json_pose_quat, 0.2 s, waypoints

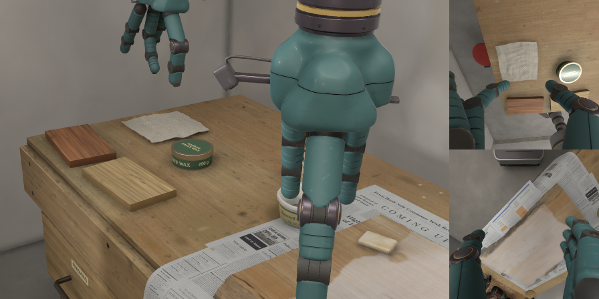R 751 58 234, 0 0 -100, 0 100 0, 202, tips 0 -119 232, 37 116 235, 0 116 235, -37 116 235. L 354 859 170, 0 -3 -100, 63 -78 2, 93, tips 0 71 232, 37 -164 206, 0 -50 235, -37 -164 206. Camera 740 -569 598, -14 90 -40, 99 17 3
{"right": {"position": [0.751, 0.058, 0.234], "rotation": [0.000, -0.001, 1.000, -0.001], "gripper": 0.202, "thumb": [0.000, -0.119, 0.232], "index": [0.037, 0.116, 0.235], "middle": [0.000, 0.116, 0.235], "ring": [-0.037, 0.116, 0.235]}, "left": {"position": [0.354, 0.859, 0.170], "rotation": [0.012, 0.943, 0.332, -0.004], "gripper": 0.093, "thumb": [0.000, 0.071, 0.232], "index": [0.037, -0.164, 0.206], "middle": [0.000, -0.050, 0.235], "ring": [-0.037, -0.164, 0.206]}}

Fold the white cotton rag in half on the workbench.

{"right": {"rotation": [-0.001, -0.001, 1.000, 0.000]}, "left": {"position": [0.344, 0.894, 0.149], "rotation": [0.005, 0.928, 0.372, 0.001], "gripper": 0.071, "thumb": [0.000, 0.059, 0.232], "index": [0.037, -0.165, 0.206], "middle": [0.000, -0.038, 0.235], "ring": [-0.037, -0.165, 0.206]}}
